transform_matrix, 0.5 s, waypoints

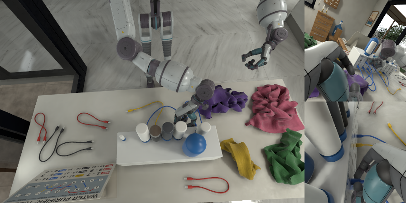R 806 105 91, 58 12 -80, -19 -94 -28, 0, tips 20 44 132, 27 71 137, 9 56 78. L 476 483 192, 9 -90 -43, -98 0 -19, 12, tips 24 -35 133, 26 -81 135, 8 -55 93. Base. Camera 1049 -54 970, -43 -2 -90, 6 100 -5
right matrix: 0.791 -0.187 0.583 0.806 -0.313 -0.942 0.122 0.105 0.526 -0.279 -0.803 0.091; gripper: 0.000; thumb: 0.020 0.044 0.132; index: 0.027 0.071 0.137; middle: 0.009 0.056 0.078
left matrix: -0.165 -0.983 0.085 0.476 -0.435 -0.005 -0.900 0.483 0.885 -0.186 -0.427 0.192; gripper: 0.012; thumb: 0.024 -0.035 0.133; index: 0.026 -0.081 0.135; middle: 0.008 -0.055 0.093
base: 0.000 0.000 0.000

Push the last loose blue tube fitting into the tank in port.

right matrix: 0.790 -0.196 0.581 0.808 -0.318 -0.941 0.116 0.103 0.523 -0.277 -0.806 0.090; thumb: 0.022 0.049 0.130; index: 0.028 0.065 0.133; middle: 0.009 0.056 0.079
left matrix: -0.160 -0.983 0.088 0.481 -0.439 -0.009 -0.898 0.467 0.884 -0.182 -0.431 0.187; middle: 0.008 -0.055 0.094
base: 0.000 0.000 -0.001
